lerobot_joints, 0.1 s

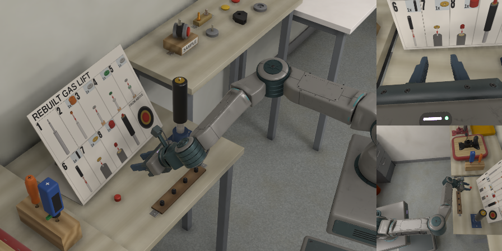R joints 18 88 76 91 37 -75 95, 750 200 143, 80 -12 -59, -14 -99 2, 43. Torso joints 521. Camera 167 1239 1355, 28 -69 -67, -93 -38 0
{"j1.pos": 18.4, "j2.pos": 87.7, "j3.pos": 76.2, "j4.pos": 91.0, "j5.pos": 36.6, "j6.pos": -74.6, "j7.pos": 94.8, "grip.pos": 39, "t1.pos": 521.2}

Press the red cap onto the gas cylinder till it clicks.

{"j1.pos": 12.3, "j2.pos": 91.4, "j3.pos": 74.1, "j4.pos": 82.0, "j5.pos": 34.1, "j6.pos": -71.9, "j7.pos": 96.0, "grip.pos": 39, "t1.pos": 521.2}
